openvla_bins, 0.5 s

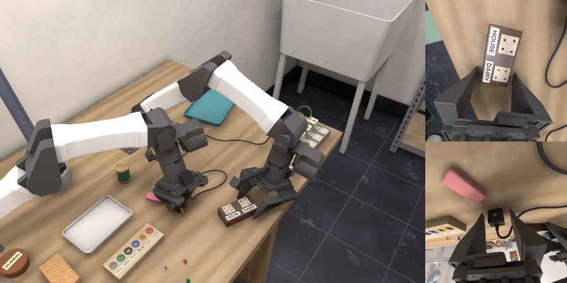R -91 159 967, 27 87 42, 69 -48 54, 52. L 91 166 965, -23 80 55, -48 -59 65, 72. Camera 789, 1 -74 -68

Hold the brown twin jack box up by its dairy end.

129 129 129 128 129 128 118 126 128 131 130 127 129 140
